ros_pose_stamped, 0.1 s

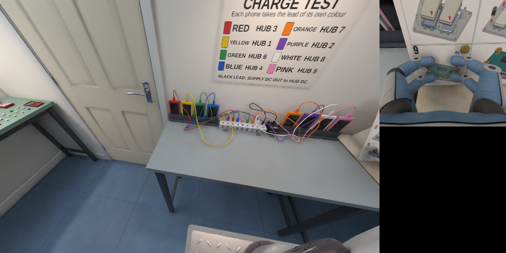R 793 -654 897, 87 -3 -50, -3 -100 1, 26, tips 19 -21 130, 18 21 130, -18 21 130, -18 -21 130. Base. Head 9 42. Camera 282 203 1415, 73 11 -67, 15 -99 0
pose: {position: {x: 0.7929, y: -0.6542, z: 0.8966}, orientation: {x: 0.865, y: -0.010, z: 0.501, w: 0.011}}
gripper: {position: 0.0256}
thumb: {thumb_x: 0.0187, thumb_y: -0.0208, thumb_z: 0.1304}
index: {index_x: 0.0184, index_y: 0.0208, index_z: 0.1305}
middle: {middle_x: -0.0184, middle_y: 0.0211, middle_z: 0.1304}
ring: {ring_x: -0.0184, ring_y: -0.0211, ring_z: 0.1303}
base: {forward: 0.0000, left: 0.0000, turn_left: 0.000}
head: {pan: 0.151, tilt: 0.740}

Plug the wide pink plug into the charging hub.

pose: {position: {x: 0.7949, y: -0.6544, z: 0.8966}, orientation: {x: 0.866, y: -0.012, z: 0.500, w: 0.012}}
gripper: {position: 0.0260}
thumb: {thumb_x: 0.0187, thumb_y: -0.0209, thumb_z: 0.1307}
index: {index_x: 0.0184, index_y: 0.0214, index_z: 0.1306}
middle: {middle_x: -0.0184, middle_y: 0.0211, middle_z: 0.1309}
ring: {ring_x: -0.0184, ring_y: -0.0208, ring_z: 0.1308}
head: {pan: 0.150, tilt: 0.740}
